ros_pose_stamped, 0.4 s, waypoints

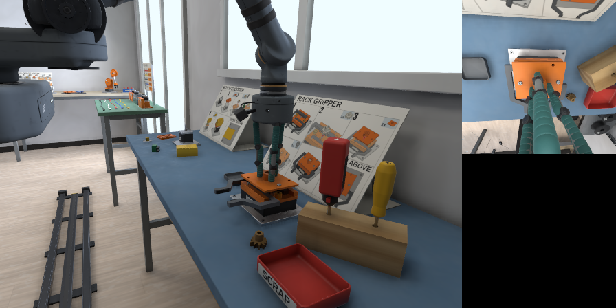R 625 -21 943, 1 0 -100, 70 -72 1, 30. Base. Camera 229 -595 1199, 43 86 -29, 90 -44 2
pose: {position: {x: 0.6248, y: -0.0206, z: 0.9432}, orientation: {x: 0.927, y: 0.376, z: 0.003, w: 0.002}}
gripper: {position: 0.0295}
base: {forward: 0.0000, left: 0.0000, turn_left: 0.000}

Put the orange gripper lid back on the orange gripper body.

pose: {position: {x: 0.6249, y: -0.0206, z: 0.9332}, orientation: {x: 0.927, y: 0.376, z: 0.003, w: 0.002}}
gripper: {position: 0.0212}
base: {forward: 0.0000, left: 0.0002, turn_left: 0.000}
